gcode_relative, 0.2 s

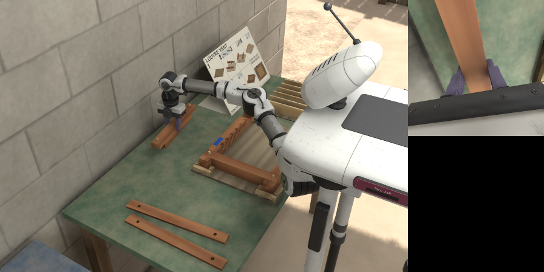R 876 -171 84, 0 0 -100, -99 -11 0, 40. Base. Camera -81 1002 1171, 45 -66 -60, -84 -54 -4

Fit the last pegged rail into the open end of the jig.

G91 G1 X-31.9 Y-22.4 Z20.2 A0.0 B-0.1 C7.3 S0.0
